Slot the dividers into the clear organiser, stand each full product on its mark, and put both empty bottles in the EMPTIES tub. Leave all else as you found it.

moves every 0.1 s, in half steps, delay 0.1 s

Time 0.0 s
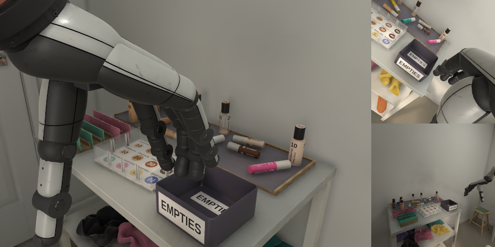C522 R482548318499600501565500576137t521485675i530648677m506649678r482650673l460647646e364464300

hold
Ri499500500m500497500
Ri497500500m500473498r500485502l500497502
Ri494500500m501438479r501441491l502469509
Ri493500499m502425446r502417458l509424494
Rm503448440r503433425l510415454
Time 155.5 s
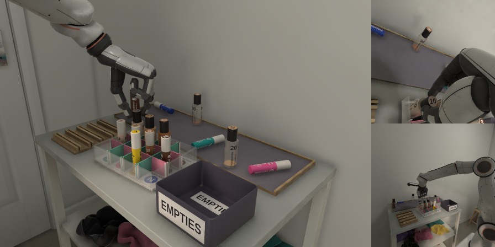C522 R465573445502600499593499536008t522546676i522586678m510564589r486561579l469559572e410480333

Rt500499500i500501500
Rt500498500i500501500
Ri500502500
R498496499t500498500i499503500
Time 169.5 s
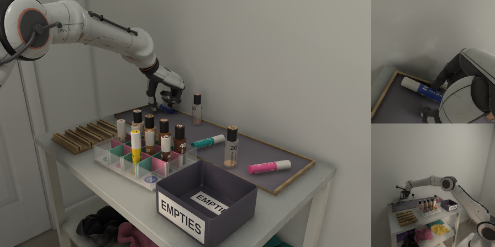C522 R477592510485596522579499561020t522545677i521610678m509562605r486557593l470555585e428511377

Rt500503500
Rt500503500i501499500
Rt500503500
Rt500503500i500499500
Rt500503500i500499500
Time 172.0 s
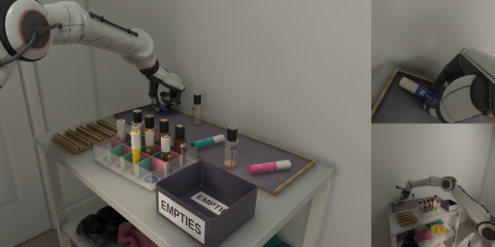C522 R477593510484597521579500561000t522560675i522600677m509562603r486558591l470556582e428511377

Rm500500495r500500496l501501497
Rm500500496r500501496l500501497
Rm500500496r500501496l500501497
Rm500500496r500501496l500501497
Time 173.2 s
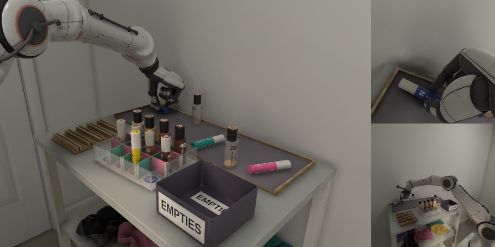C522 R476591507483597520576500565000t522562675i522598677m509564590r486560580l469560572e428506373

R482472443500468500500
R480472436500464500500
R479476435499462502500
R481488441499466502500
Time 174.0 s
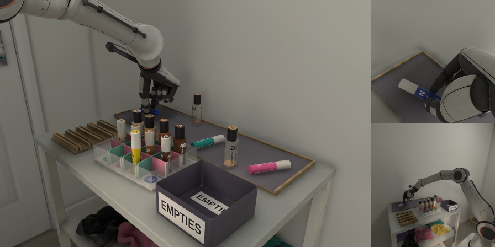C522 R468590486477597512543500590000t522562675i522598677m509564590r486560580l469560572e428495359

R501522496t501506498i501494499
R501508498500500500500t500502500i500498500
R499502497t500499500i500501500
R499500497t500499500i500501500
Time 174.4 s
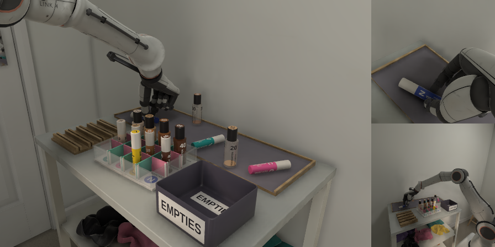C522 R468593486476597511543500590000t522561675i522598678m509564590r486560580l469560572e429496360

Rt500498500i500502500
Rt500497500i500502500
Rt500491500i500506500m500499502r500499502l500499502
Rt500480501i500510500m500499508r500498506l500500504
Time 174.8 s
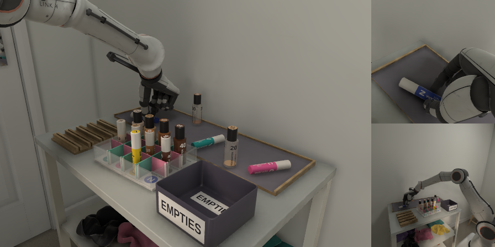C522 R468593486476597511543500590003t522558675i522601678m509564590r486560580l469560572e429496360

Rt500478501i500507500m500499508r500499505l501498505
Rt500483501i500502500m500500509r500498509l502497508
Ri500498500m500499508l501498505
Ri500497500r500499506
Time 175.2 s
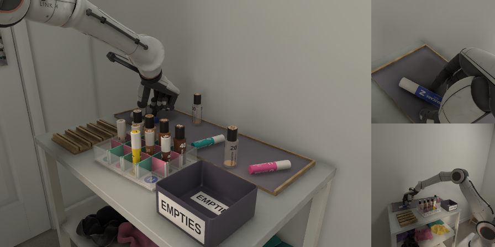C522 R468593486476597511543500590030t522534676i522608678m509562602r486557590l470556581e429496360

Ri500496500m499500503r500500503l500500502
Ri500496500r500500502l501499503
Ri500496500m500500501
Ri500495500
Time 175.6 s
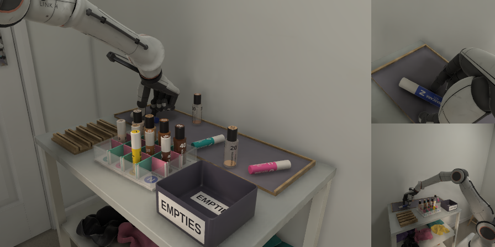C522 R468593486476597511543500590029t522533677i522604678m508562605r486557593l470556584e429496360

Rl500500501
hold
R499492497499500497500
R498486499
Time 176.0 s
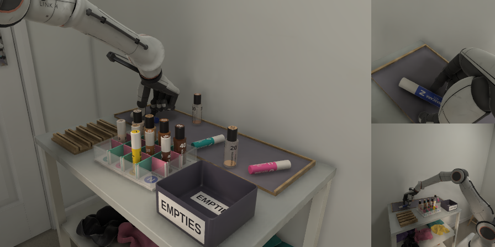C522 R468593486477597511543500590027t522533677i522601678m509561605r486557593l470556585e429496360

R492488503495502491500t500503500i500498500l501500499
R486496507491502484500t500501500i499500500l501500500
R480496511490502477500t500502500i500499500
R477496514488502471500t500506499i500495499m500500497r500501497l500500498
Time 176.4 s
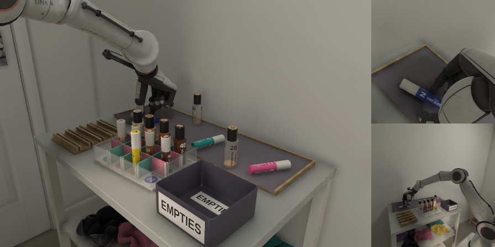C522 R466592488487599505544501590025t522535677i522600678m509561605r486557593l470556584e425496361

R474496517487502469500t500501500i500501500m500500501r500500501l500499500
R474498517485502468500t500504500i500497500m500500499r500500499l500500499
R474498517484502465500t499497501i499501501m500500502r500500502l500500501
R474498517484502465500t500501500i500499500
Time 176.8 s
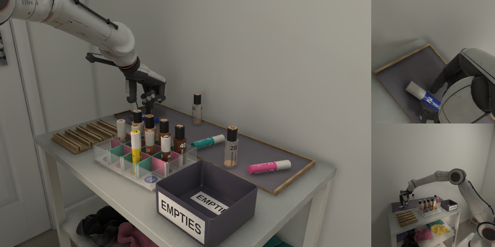C522 R462592490508600495545501589020t522538676i522598678m509561604r486557593l470555584e419498367

R474498517484504465500t500498500i500499500r500500501
R474498517484504465500i500498500
R474500517483502467500
R474502516483502467500t500501500
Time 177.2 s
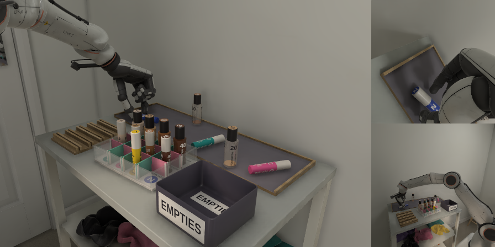C522 R458591494531593483548500588022t521536677i522597678m509561605r486557594l469555584e412504375

R477502514483502467500t500503499i500498499m500501500
R477502514484502470500t500507499i500494499m500501497r500500497l501500498
R480502511487502478500t500499500i500499500m499500500r500500501l501500500
R486504507490502483500t500499501r500500501
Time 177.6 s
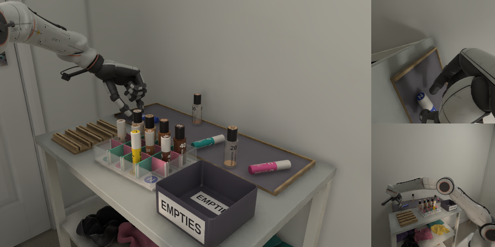C522 R454591498551581471549500587016t522541676i522594677m509562604r486557592l470555583e406514384

R495506502494500489500t500504501i500496501m500500502
R496510500498500495500t500510500i500490500
R499504497499500497500t500505500i500490500
Rt500505500
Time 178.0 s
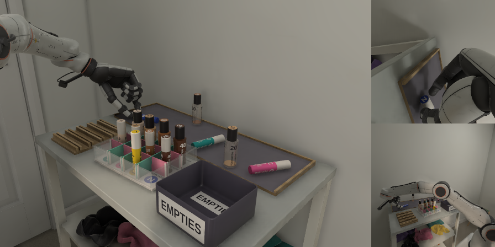C522 R453593498556577468550500587007t522546677i522586678m509562605r486557594l470555584e404518386

Rt500503499i500498499m500500499r500500499
Rt501508498i501494498m500500496r500500496l500501497
Rt500506498m500499495l501500496
Rt500504499i501496499m500500495r500500496l501501496
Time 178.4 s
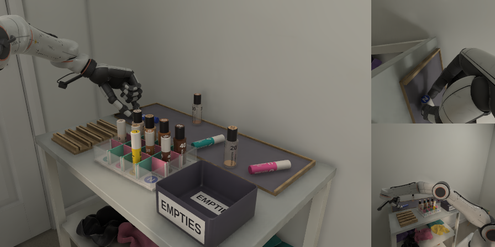C522 R453593498556576468550500587004t522548676i522585678m509562602r486557591l470556582e404518386

Ri500496499m500500495r500500496l501501496
Rt500504499m500500496r500500496
Rt500505499i500495499m500500496r500501496l500500497
Rm500500496r500501496l500501497
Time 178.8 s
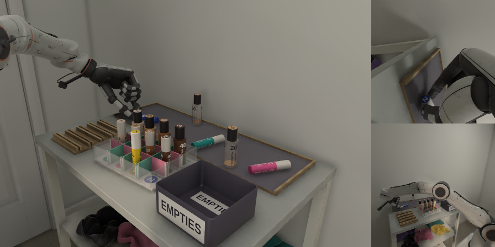C522 R453593498556577468550500587004t521548676i522585678m509562597r486557586l470557577e404518386

Rt501506498i501494498m500500496l500501497
Rt501507498i501493498m500500496r499501497
Rm500501497l500501498
R501500496m500501497r499502498
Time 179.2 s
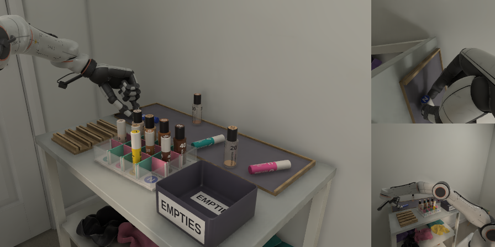C522 R453593498556577468550500587004t522548676i522584678m510563591r486559581l469559574e404518386

Rm500501498r500502498l500501498
Rt500508498i501492498
Rt501509498i502491498r500502498
Rt501511498i502490497
R501494496t501512497i502488496
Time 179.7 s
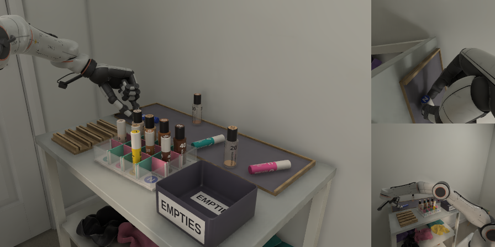C522 R453593498556577468550500587004t521549676i523584678m510564590r486561579l469559572e404518386

R501488496m500501499
R504474491502500501500t501512496
R506456479503498503500
R511444461504498506500t501505499i500496499
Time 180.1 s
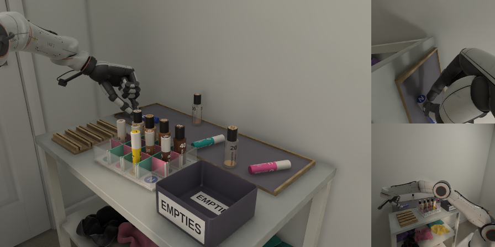C522 R454588496555577469549500587000t522557674i524575675m510564589r486561579l469559572e405514383

R516436444505498509500t500502500i500498500
R519432432506496511500t499493503i498507503m499497517r500496515l501496513
R524426424506496513500t499498502i499503502
R525428422506496513500t500500502i500501502r500498511
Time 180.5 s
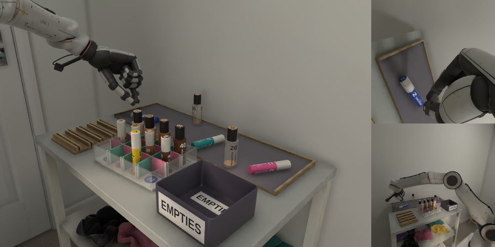C522 R458574483550582474546499589000t521553676i523580678m509561603r486557591l470555583e407496366

R523434427504496512500t500504500i500496500m500501503
R513460458t500505500i500495500
R503488488t500501500i500497500
Rt501505498i501495498m500500498r500500498l500500499
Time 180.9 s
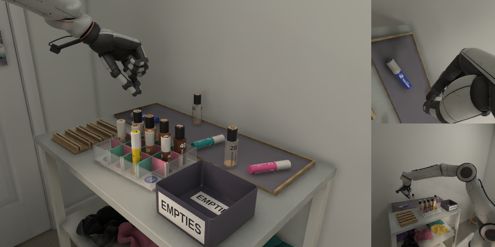C522 R460566473546586477545500590000t521557677i523577679m509562606r486557594l470555585e409489355

R500498500500502500500t501511496i502489496m500499495r500500496l501500496
Rr500500496l501501496
Rt500504499i500497499m500500495r500500496l502501496
Rt500503499i500498499m500500497r500500497l501500497
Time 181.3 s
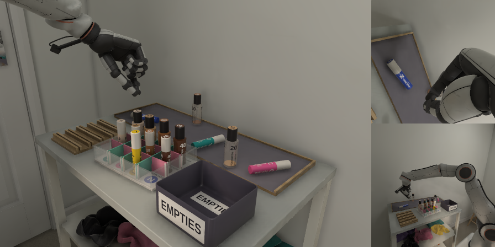C522 R460566474546586477545500589000t521558676i523575678m509561600r486557589l470556581e409489355

R499502504499500497500t500501500i500499500m500500499r500500499l501500499
R496508509498500495500t500498500i500502500m500500503r500500503l500500502
R492516514497500492500t500493500i499506500m500502505l500499502
R491522518497502492500t500496500i500503500m500502505r500500503l500500502
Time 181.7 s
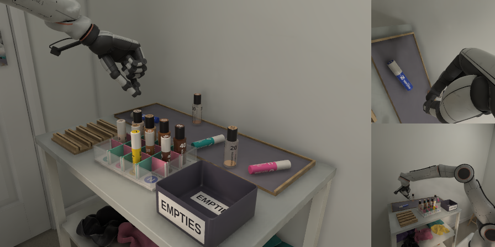C522 R460568476549584475545500589000t521555676i523578678m509562602r486557590l470556581e408491359

R491522522495502491500t500493500i499507500m500500503r500500503l500500503
R491522522496500490500t500497500i499504500m500499502
R491522522496500490500t501492500i499508500l500500502
R491522522496500490500t501488500i499512500
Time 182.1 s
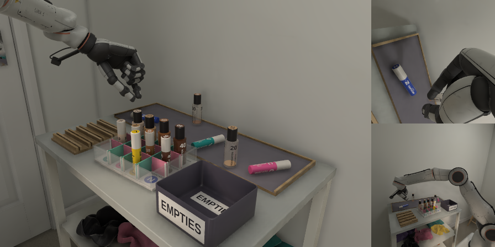C522 R458573481554579472546500589004t521549676i522584678m509562605r486557593l470556584e407496367

R491522522496500490500t500484500i499516500
R492522520497500490500
R492520520497500490500
R489522522496502490500
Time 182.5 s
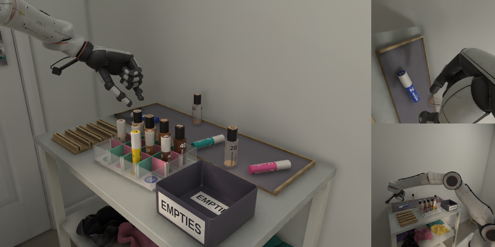C522 R457578486560574469547500588027t521533676i521600678m509562605r486557593l470556584e405503374

R488522523496502490500i500501500
R491522522495500491500
R494522521495500491500
R492522520496500490500
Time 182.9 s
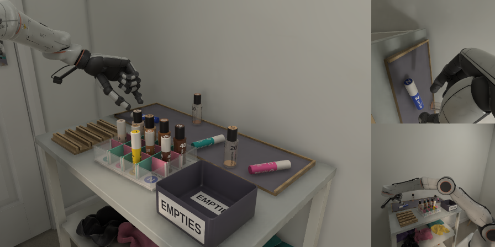C522 R455583491564568465548500588028t521533676i522601678m509562605r486557593l470556584e403512382

R493518519497500490500
R495512513498500495500
R499506504499500497500
hold
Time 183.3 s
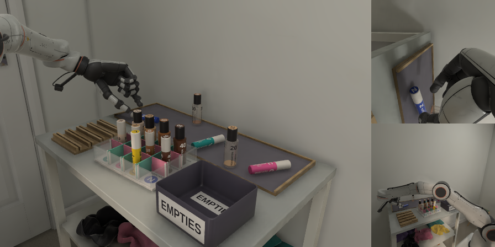C522 R454586495567564463548500588028t521533676i522601678m509562605r486557593l470556584e401518386

hold
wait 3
R500496500
hold
R501496498
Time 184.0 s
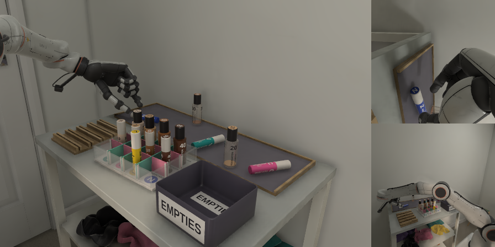C522 R454586495567564464548500588028t521533676i522601678m509562605r486557593l470556584e401518386

hold
hold
R503502499t500501500i499499500
R504504501t501502500i500498500
R507510505t501506499i501494499m500500497r499500497l500500498
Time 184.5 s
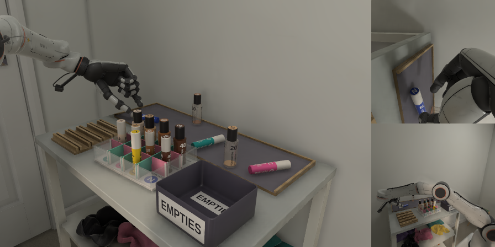C522 R454587495567564463548500588026t521533676i521600678m509562605r486557593l470556584e401518387

R506514507t500503500i500496500m499500500r499500500l500500501
R505522504t500507501i500493501m500500501r500500501l500500501
R504526501t500508501i500491501m500500502
R503526499t500510500i500489500
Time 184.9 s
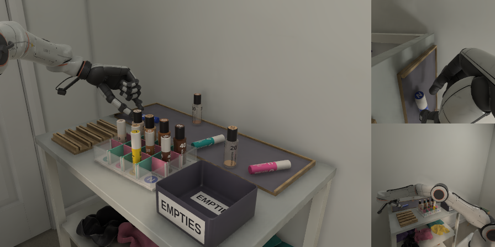C522 R455592497567564463548500588012t522543677i522590679m509562605r486557594l470556585e402522389

R501516498t500504500
R499504497t500504500
Rt500501499i500496499
Rt500506498i501492498m500500497r500501497l501500497
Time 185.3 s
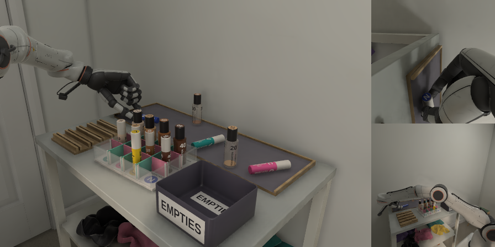C522 R455594497567564463548500588007t521546676i522586679m509562605r486557594l470556585e402522389

R501498498t501510497i502487496m500499495r500500496l501501496
Rt501511497r500500496
Rt501512497i502488496m500500495r500500496l501501496
Rm500500495r500500496
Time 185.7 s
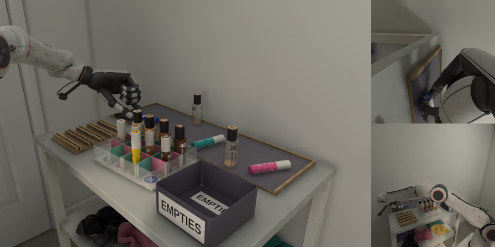C522 R455594497567564463548500588005t521546676i522584678m509561600r486557589l470557580e402522389

Rr500501496l500501497
Rm500500496r500501496l500501497
Rm500500496r499501496l500501497
R501496498
